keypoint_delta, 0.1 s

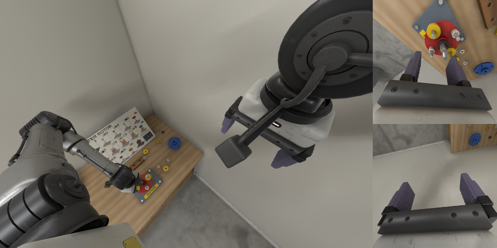R 126 218 110, 0 100 0, -74 0 67, 94. L -276 758 112, 0 100 0, 3 0 100, 52. Base. Camera 960, 0 83 55, 100 0 0

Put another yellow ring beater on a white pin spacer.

R500500500 L549509521507500499493500501 B500500500
